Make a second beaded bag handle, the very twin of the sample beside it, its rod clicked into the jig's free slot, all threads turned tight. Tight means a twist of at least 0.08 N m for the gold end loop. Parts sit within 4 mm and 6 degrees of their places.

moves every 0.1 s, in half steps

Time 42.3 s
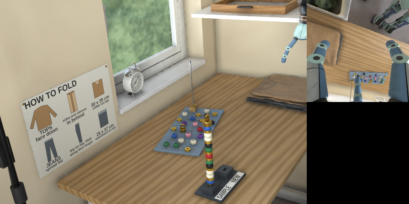C524 R636634625500600500425500434142t500418647i571541647m429541647e635525551

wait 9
R497500500t500501500i499500500m501500500
R487500503t500512500i490494500m510494500
R472500504
R457498506t500511499i491495499m509495499
R442498507498498501500t500507499i491495499m509495499
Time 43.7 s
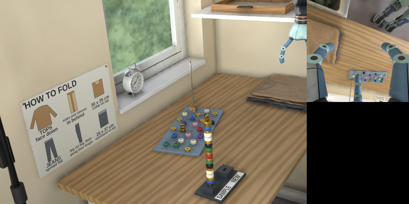C524 R631634626500600500425500434124t500430647i561535647m439535647e633525552

R425498508t500506500i490495500m510495500
R413498512500498500500t500505500i490494500m510494500
R406496513t500506500i489494500m511494500
R405496511500498500500t500507500i490494500m510494500
R406498513t500508500i490494500m510494500
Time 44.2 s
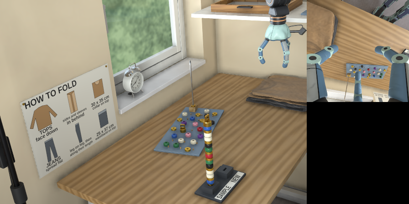C524 R610633629501600500426500432098t500439646i547528647m453528647e626528556

R406498513500498503500t500508500i490494496m510494496
R406496513t500508500i490494493m510494493
R406498513501498502500t500509500i489494488m511494488
R405498511501496502500t500510499i489494489m511494489
R407498512t500512494i490494493m510494493
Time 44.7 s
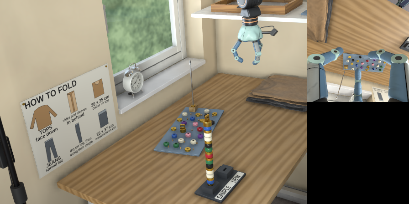C524 R581632633501600500428500431060t500453646i529517636m471517636e617534562

R419498510t500512490i491494497m509494497
R435498508t500512488i495497499m505497499
R451498506500498500500t500511492i496498500m504498500
R465500504t500509495i498499500m502499500
R482500504t500507498
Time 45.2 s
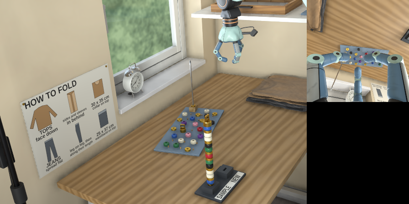C524 R565632635501600500429500430035t500472633i521512633m479512633e609540566

Rt500505500
Rt500495502i496498498m504498498
Rt500502500i500499500m500499500
Ri501500500m499500500
Ri502501501m498501501 B502497503
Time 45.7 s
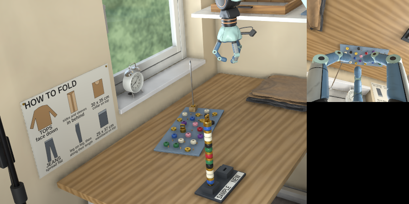C524 R564632636500600500429500430030t500475633i519511632m481511632e609540566

B505491507
B509484512
B512478517
B515474521
B517470524
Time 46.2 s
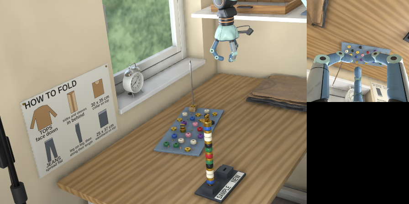C524 R562632641500600500432500426030t500477633i520511633m480511633e610540575

B519467526
B519466527
B520466527
B519467526
B518470524
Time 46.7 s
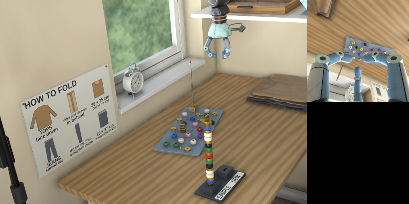C524 R557632652500600500439500420030t500477633i520511633m480511633e611540592

B516473522
B513478518
B509483514
B506489509
hold
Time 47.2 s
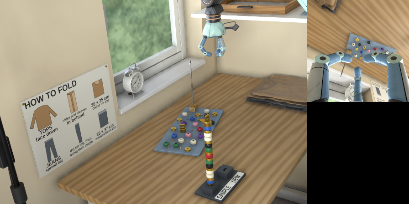C524 R552632660500600500445500416030t500477633i520511633m480511633e610540602

hold
hold
hold
hold
R487504510500496500500
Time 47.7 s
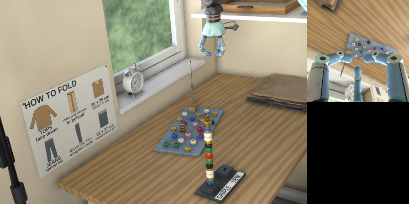C524 R552632660500600500445500416030t500477633i520511633m480511633e610540602

R474508518500490500500
R459512529500484500500
R447514539500480503500
R434514549500474503500
R425514554500472500500
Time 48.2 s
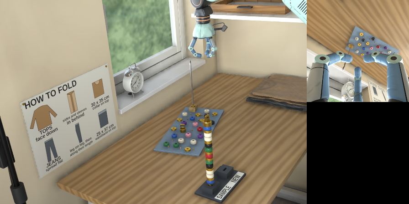C524 R540635669500600500460499408030t500477633i520511633m480511633e601552610

R428512551500482500500
R442508543501494502500
R458504531
R470502521
R484502512
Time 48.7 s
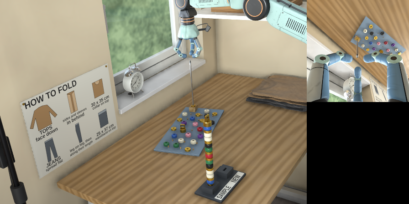C524 R526636679500600500468500405030t500477633i520511633m480511633e590576620

hold
hold
hold
R498512501
R497526505
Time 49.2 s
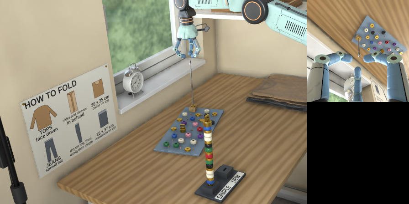C524 R526638680500600500467500405030t500477633i520511633m480511633e589578620

R498544504
R498554501
R500556500
R500552500
R500540500
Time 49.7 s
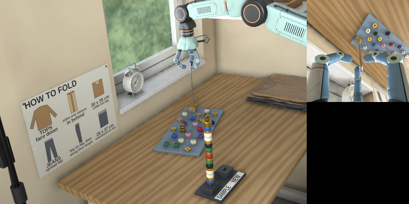C524 R525651681500600500467500405030t500477633i520511633m480511633e588581621

R500526500
R500514500
hold
hold
hold
Rt500505500i495498500m505498500
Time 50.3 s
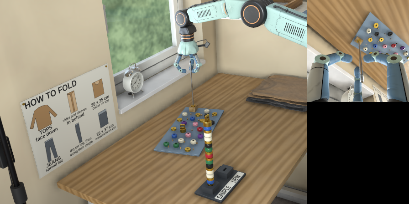C524 R525655681500600500467500405030t500477633i520511633m480511633e588581621

hold
Ri495497500m505497500
Rt500504500i496497500m504497500
Ri496497500m504497500
Rt500504500i495497500m505497500
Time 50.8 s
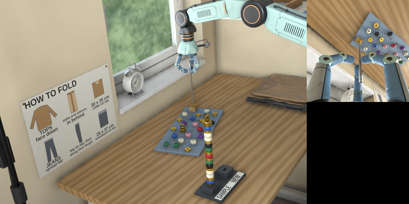C524 R525655681500600500467500405016t500484633i514508633m486508633e588581621

Rt500504500i495497500m505497500
Rt500504500i495497500m505497500
Rt500504500i495497500m505497500
Rt500505500i495497500m505497500
Rt500505500i499500500m503499500
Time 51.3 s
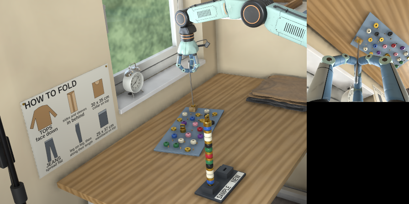C524 R525655681500600500467500405003t500489633i508504634m492504634e588581621

Rt500502498i496498497m504498497
Rt500503496i493496493m507496493
Rt500505495i490494491m509494491
R498496501
R500486500i491495493m508496493
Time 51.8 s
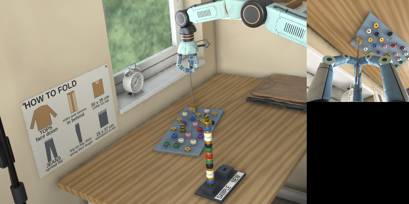C524 R525655681500600500467500405001t500490632i507504632m493503632e588581621

R500476500m508496494
R500468500
R500462497
R501456489
R503458472
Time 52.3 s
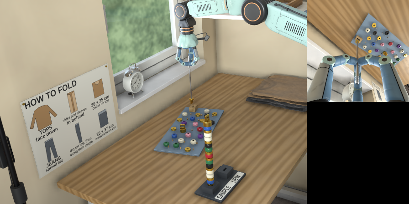C524 R525646680500600500467500405001t500490632i507504632m493503632e589578620

R506470452
R508482435
R511492423
R513496413
R511498405499504498500
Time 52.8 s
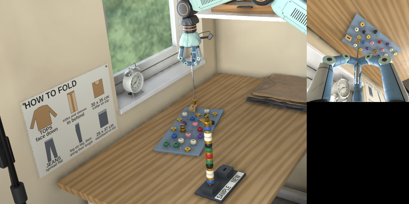C524 R527642662499600500467500406001t500490632i507504632m493503632e594558608

R513500403499506498500
R513500403500506500500
R513498403500508500500
R511498405499508498500
R512498402499506498500
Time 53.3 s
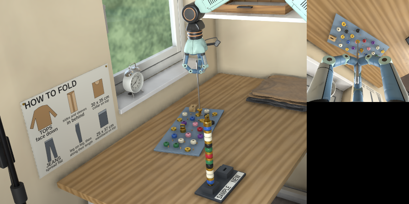C524 R530642635500600501461501408001t500490632i507504632m493503632e599543594

R511500405499506498500
R511500405497508500500
R513500403498508501500
R513498403500508500500
R513498403499506498500
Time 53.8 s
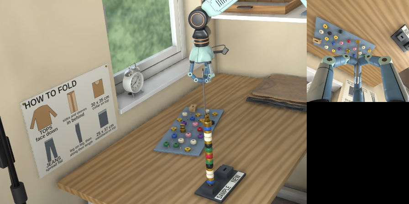C524 R533642608500600501455501411001t500490632i507504632m493503632e605535583

R511500405499506498500
R511500405497508500500
R512498402498508501500
R513498403500506500500
R511500405499506498500
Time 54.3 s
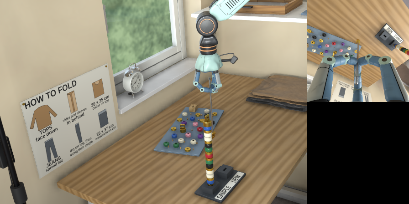C524 R536641582500600501449501414001t500490632i507504632m493503632e609531573

R511500407497508500500
R511500410497506500500t500506496i492495494m509497494
R510498416
R509500424500502500500
R508500433
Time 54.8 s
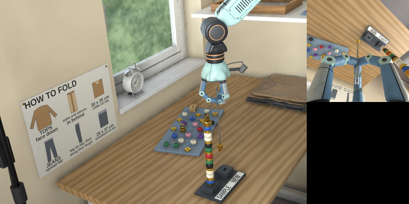C524 R539642558500600501445501416001t500490632i507504632m493503632e610529566

R508500443
R506500449
R503504459
R504508469
R504512479
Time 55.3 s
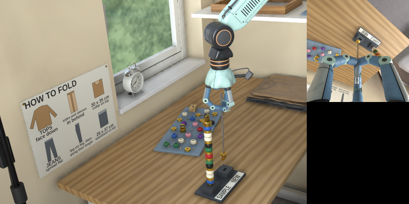C524 R540642546500600501445501417001t500490632i507504632m493503632e610530561

R501512489
R501510494
hold
hold
hold
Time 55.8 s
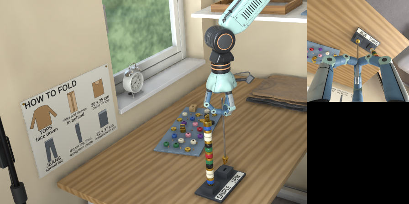C524 R540645543500600500445500417001t500490632i507504632m493503632e609530561

hold
hold
R498506497
R495514494
R495518494
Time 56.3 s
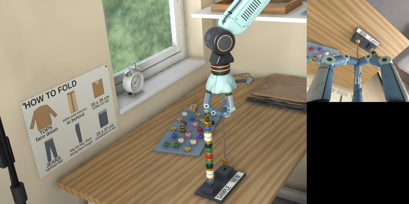C524 R540646543500600500445500417001t500490632i507504632m493503632e607531560

R499516498
R502512499
R500508500
R500508500
R500508500
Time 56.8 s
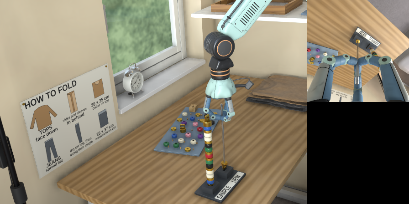C524 R540650542500600500445500417001t500490632i507504632m493503632e605532560

R500510500
R500512500
R501512502
R500512500
hold
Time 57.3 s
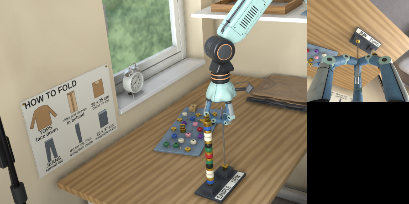C524 R540653542500600500445500417001t500490632i507504632m493504632e604533559

R500502500
hold
Ri492494494m509498494
R500500500t500506495i491493492m510497492
R501504502t500508494i489492490m512496491
R503508500
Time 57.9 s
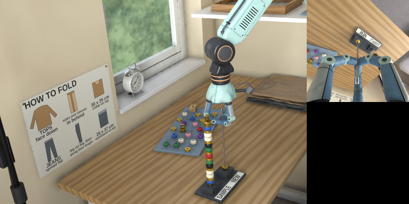C524 R540654542500600500445500417001t500490631i507504632m494504632e603533559

R503508500
R500508500
R500510500
R500510500
R501514502
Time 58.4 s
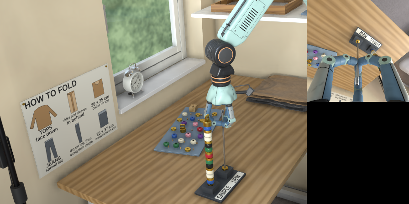C524 R540655542500600500445500417001t500490631i507504632m494504631e603534559

R501516502
R500518500
R502518499
Rt500507496i487493491m511493492
hold
R500516500
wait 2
R501510502
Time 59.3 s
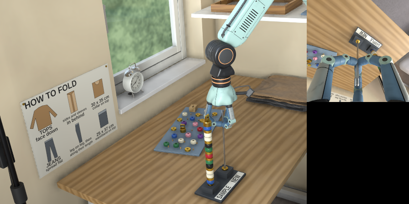C524 R540656542499600500445500417001t500490630i508504631m494504631e602534559

R501504502
R500498500
R500494500
R501492502
R501492502
